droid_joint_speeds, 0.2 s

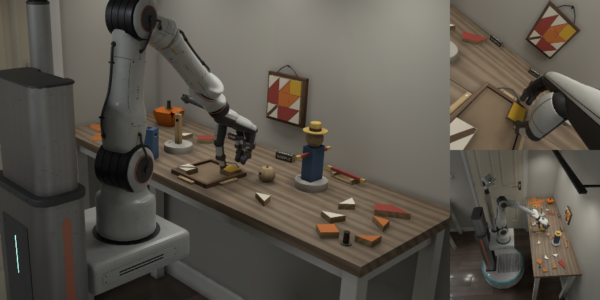R joints -16 0 130 -43 20 45, 563 122 854, 1 0 -100, 100 -3 1, 55, tips 22 28 177, 34 105 178, 9 105 178, -14 58 87, -31 56 81. Torso joints 403. Base. Camera -748 -1155 1499, 67 67 -32, 71 -70 3

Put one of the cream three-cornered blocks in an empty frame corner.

[0.23, -0.59, 0.46, -0.54, -0.19, 0.72, 0.62, 0.000, 0.016, 0.000, 0.000, -0.010, 0.000, 0.000, -0.015, 0.000, 0.000, 0.003, 0.033, 0.001, -0.004, 0.011, 0.000, 0.000, 0.000, 0.00]
